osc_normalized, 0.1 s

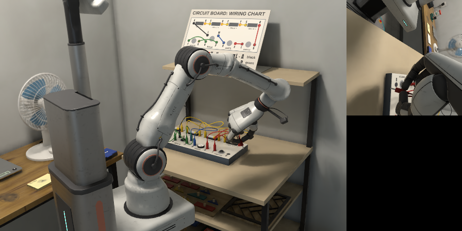R 581 55 850, 29 40 -87, -91 41 -11, 0, tips 25 52 155, 27 78 157, 10 63 90, -14 61 80, -31 59 73. Camera -537 -967 1519, 56 75 -34, 79 -61 -5

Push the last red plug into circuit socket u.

[-0.035, 0.073, -0.018, 0.105, -0.005, -0.078, 1.00, 0.000, 0.000, 0.000, 0.000, 0.000, 0.000, 0.000, 0.000, 0.000, 0.000, 0.000, 0.000, 0.000, 0.000, 0.000]
